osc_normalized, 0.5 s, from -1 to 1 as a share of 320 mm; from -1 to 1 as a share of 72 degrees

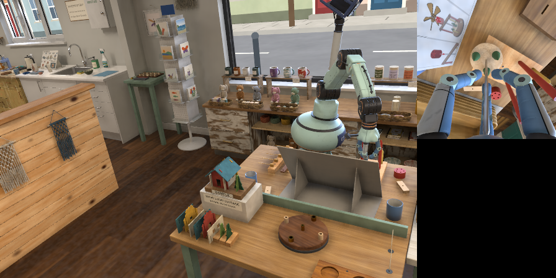R 323 -496 145, 0 0 -100, 0 100 0, 21, tips 0 -18 146, 16 10 147, -15 9 146. Base. Camera 647 -1990 987, -58 70 -42, 80 58 -14

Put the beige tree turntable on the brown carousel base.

[0.000, 0.000, -0.002, 0.000, 0.000, 0.000, 0.91, 0.000, 0.027, 0.000, -0.023, -0.014, 0.003, 0.021, -0.011, 0.001, 0.000, 0.000, 0.000]
